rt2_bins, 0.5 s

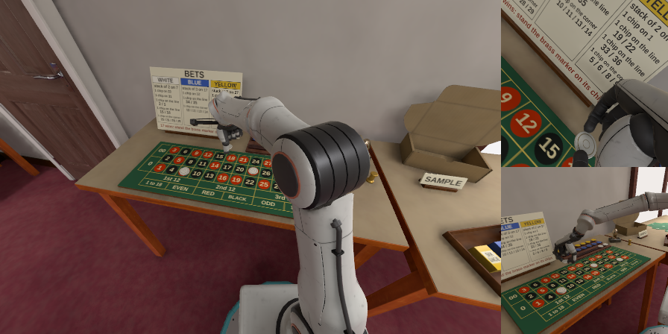R 704 254 51, 1 -1 -100, 100 4 1, 19, tips 24 38 154, 25 93 157, 9 63 93, -14 60 83, -30 58 76. Base. Camera 24 156 565, 73 -1 -69, -2 -100 0

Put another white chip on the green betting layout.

0 128 225 128 128 128 128 249 128 128 128 128 128 128 128 128 128 128 128 128 128 128 128 128 128 128
